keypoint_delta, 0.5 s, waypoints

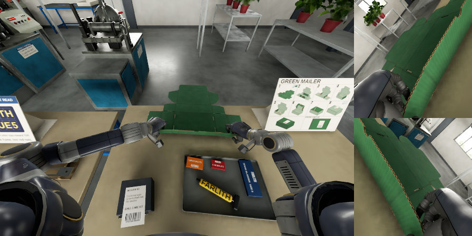R 292 556 340, 1 98 20, -41 -18 89, 14, tips 17 26 106, 17 67 108, 6 43 74, -10 40 66, -21 39 59. L -91 555 366, 1 98 20, -54 17 -83, 15, tips 17 -26 107, 17 -68 108, 6 -43 74, -10 -40 66, -21 -39 59. Base. Head 0 50. Camera 1377, 0 77 64, 100 0 0

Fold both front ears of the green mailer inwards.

R500502501497498506503500493t500504500i501495500m500500500r500500500l500500500 L500502501505498506497501494t500495500i500505500m500500500r500500500l500500500 B500500500
